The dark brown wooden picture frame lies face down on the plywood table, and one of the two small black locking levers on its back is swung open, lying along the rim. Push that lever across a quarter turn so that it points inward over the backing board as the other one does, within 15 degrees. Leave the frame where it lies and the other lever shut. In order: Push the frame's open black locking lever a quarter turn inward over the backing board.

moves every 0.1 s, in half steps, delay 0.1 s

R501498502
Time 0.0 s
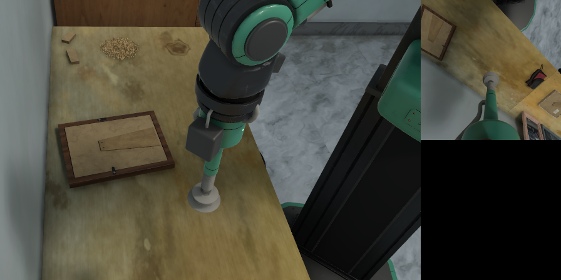C546 R514615334500600500584500446040e577508365

R492504517499500504500
R480510539497498511500
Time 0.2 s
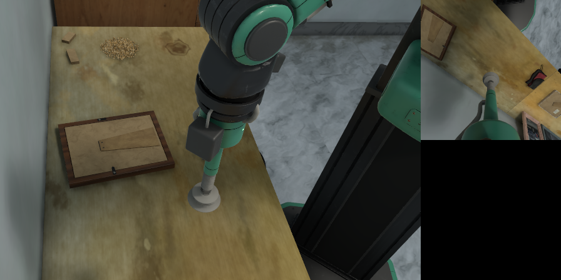C546 R513615335500600500584500446040e577508365

R470516563496496516500
R460522578497496519500
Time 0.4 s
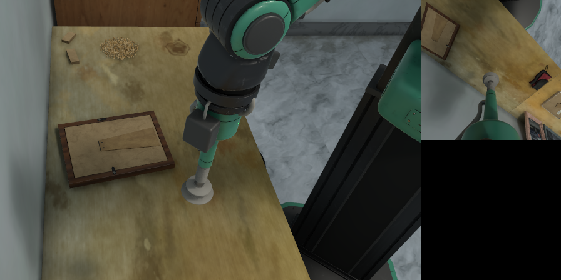C546 R511617340495600499584504446040e577507367

R455526585498498523500
R456528587501498525500
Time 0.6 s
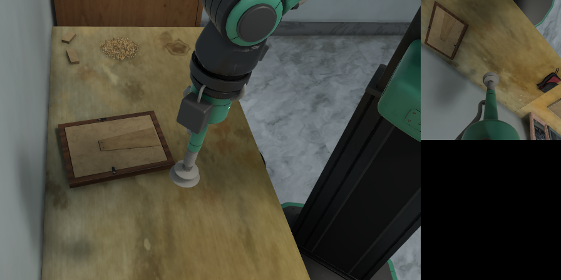C546 R507619347489599498585508447040e577506371

R455528585503496524500
R455530585506496521500
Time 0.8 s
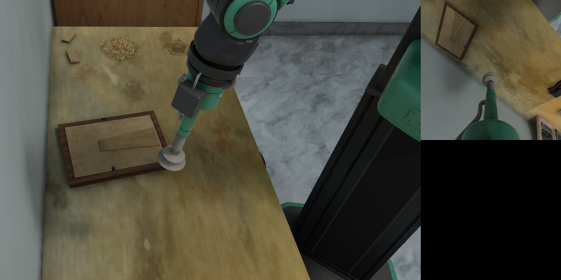C546 R501623359478598498584517448040e577506375

R455532585508498521500
R455534585508500523500
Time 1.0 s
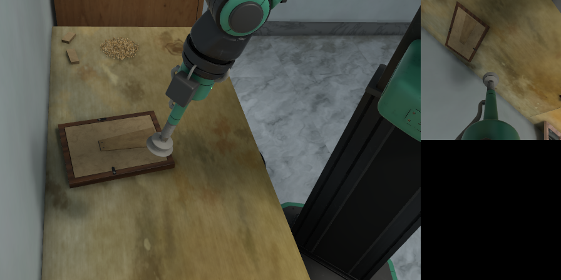C546 R496627368471596500583525450040e575507378

R455536585510500522500
R455536585512498520500
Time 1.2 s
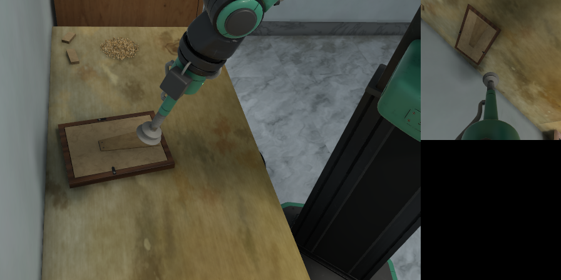C546 R492630375465594502581531451040e573509381

R455536583511498518500
R457536583511500518500
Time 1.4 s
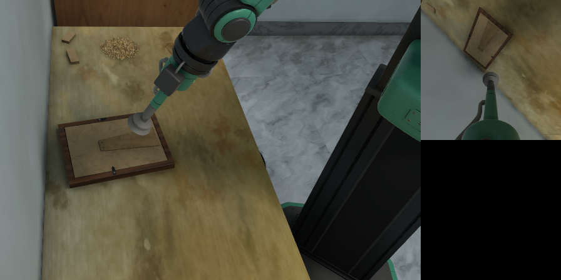C546 R488634385458591505579539453040e570512384

R457538583513502517500
R455538583515500517500
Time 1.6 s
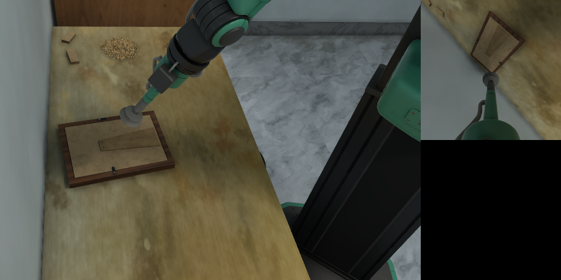C546 R483638394453588508577546455040e567518388

R454540586516500514500
R452542588516502514500
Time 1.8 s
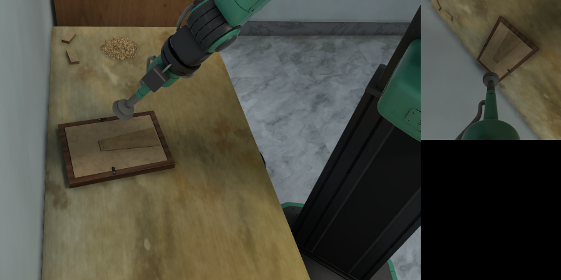C546 R477645406447584514573554458040e568526391

R452544588516502514500
R454546586516502512500
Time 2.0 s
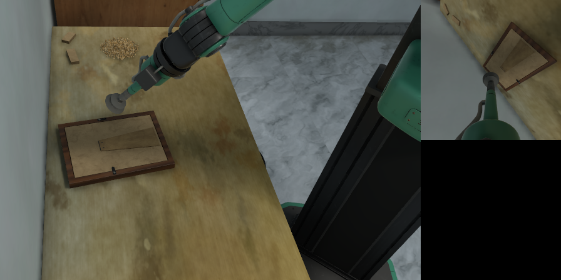C546 R473648413444581518571558460040e567536394

R455544583516502512500
R458542578515502510500
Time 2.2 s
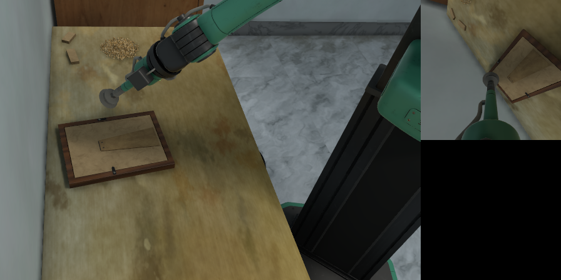C546 R468654422441578522569563463040e566547397

R465536566513502509500
R472526549510502507500
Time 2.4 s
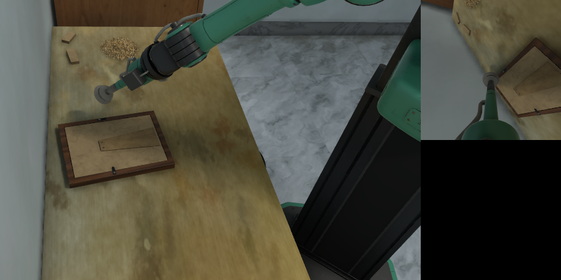C546 R463660433438574527566567467040e565556399

R483514530
R493502512
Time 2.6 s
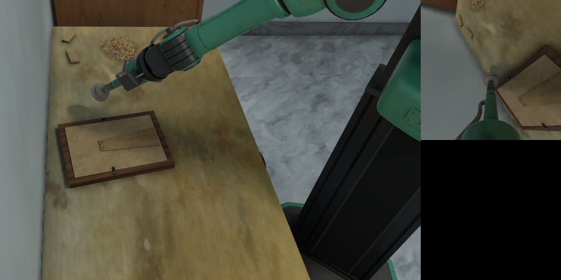C546 R461663438437572530564570469040e564564401

R499498502502500501500
hold
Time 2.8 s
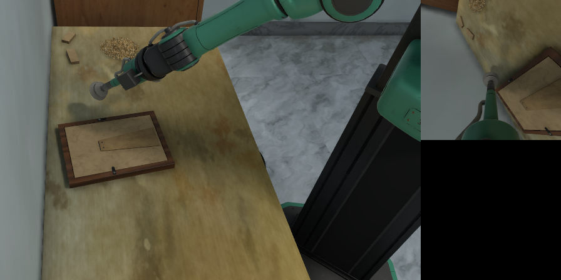C546 R460663439437571530564570469040e564565402

hold
R496524493
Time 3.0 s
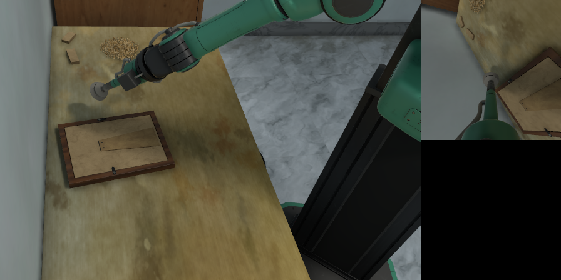C546 R460663438437571530564570469040e564566402

R494550485
R500552485
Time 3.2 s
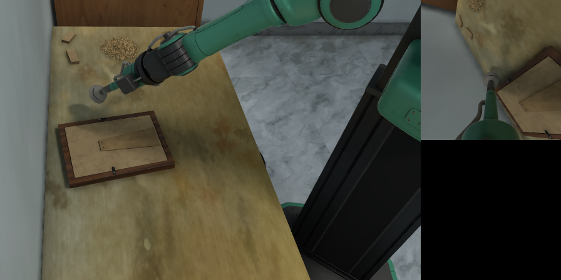C546 R460665438436571530564570469040e564568401

R501532489e497528497
R504518493e495510497
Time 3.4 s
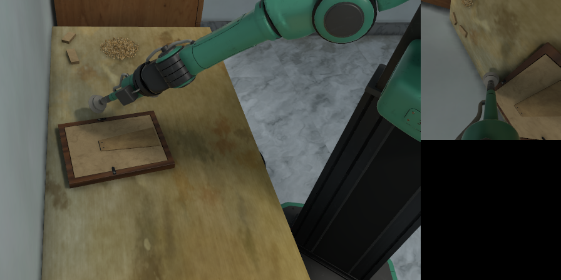C546 R459672436437571530564570469040e564574401

R502508493
R504504493
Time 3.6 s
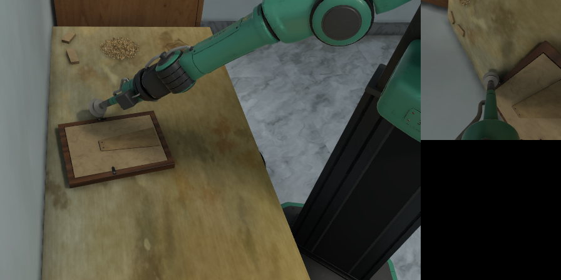C546 R459674436436571531564570469040e563575400

R504502493
R505502495
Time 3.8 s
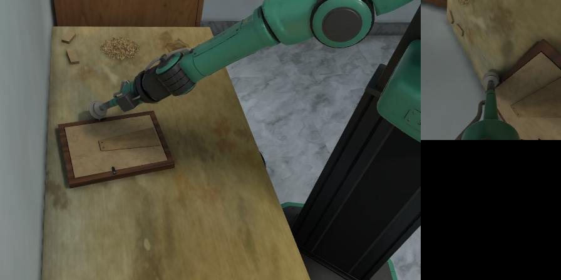C546 R460675435437571531564570469040e563575400

R504502493
R504508493e497504497
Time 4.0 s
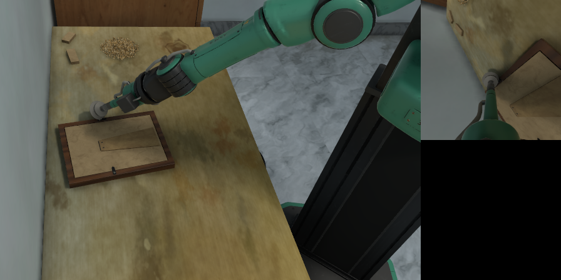C546 R460675434436571531564571469040e564576400

R502514493e493506498
R498522494
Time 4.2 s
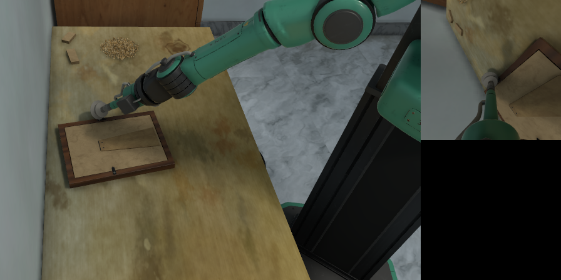C546 R460675434436571531564571469040e564576399

R497528497
R501532496
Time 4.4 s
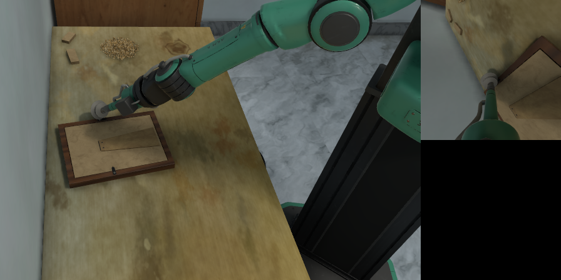C546 R459677434436570531563571470040e563577400

R504534493
R505530488e491514498
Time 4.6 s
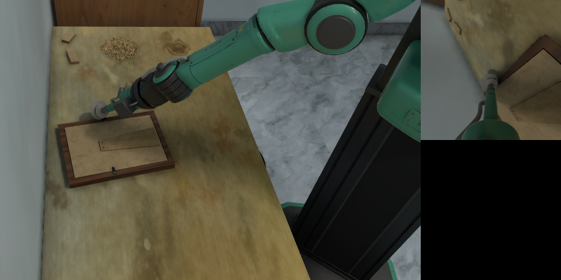C546 R458678434436570531563571470040e562579400

R505526488
R503526487
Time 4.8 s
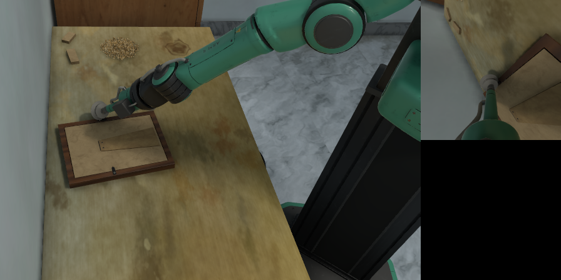C546 R458678434436570531563571470040e560579400

R500526485
R497528482
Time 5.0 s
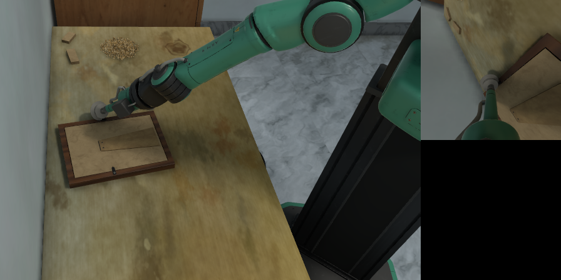C546 R457679434436570531563571470040e560578400

R495528483
R498528486
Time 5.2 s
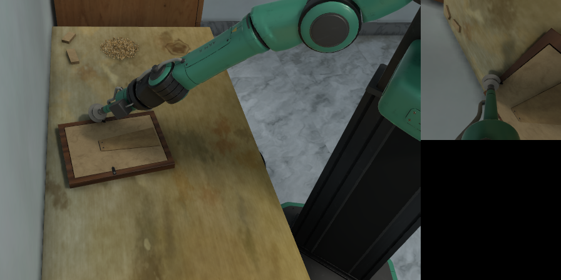C546 R456679433436570531564571470040e559578400

R501526487
R500526485
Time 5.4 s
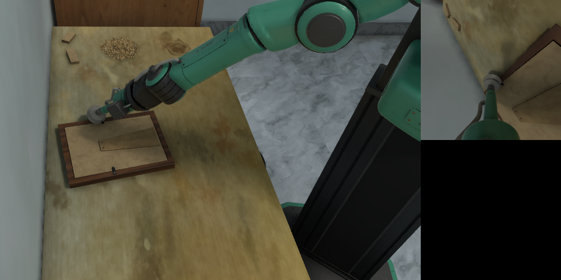C546 R455679433436571531564571470040e557578400

R498524486
R499524488
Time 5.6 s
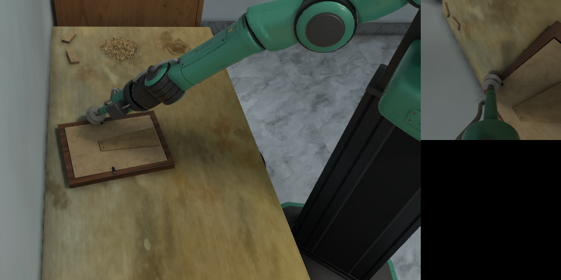C546 R455679432436571530564570469040e557578400

R497524490
hold
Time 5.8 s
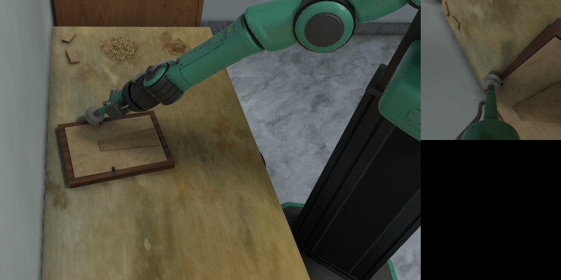C546 R454679432437571530564570469040e556578400

R500524492
R500524492
hold
R502522493
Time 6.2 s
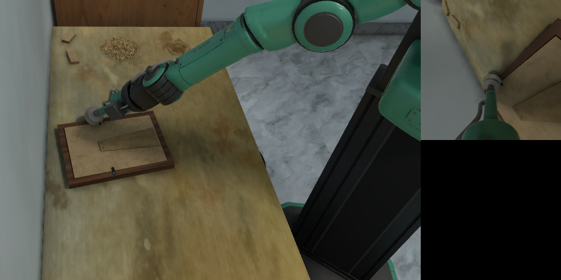C546 R454679432437571530564570470040e556578399

R509512493
R517500493
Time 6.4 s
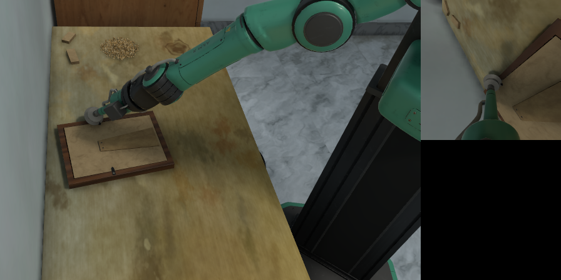C546 R454679432437571530564570470040e556578399

R527486492
R531474493
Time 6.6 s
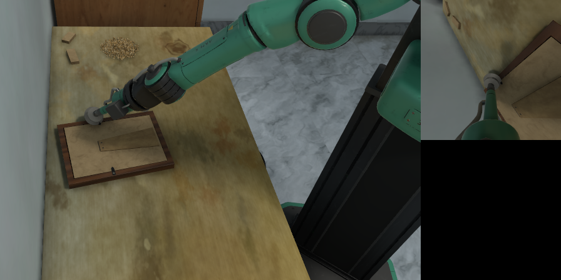C546 R455677431437571530564570469040e557577399

R526466497
R519456501
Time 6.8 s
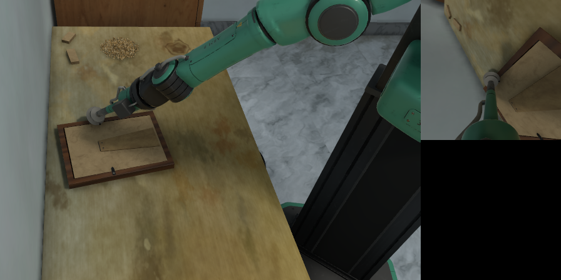C546 R458676430437571530565570469040e560574398

R522440498
R526420490
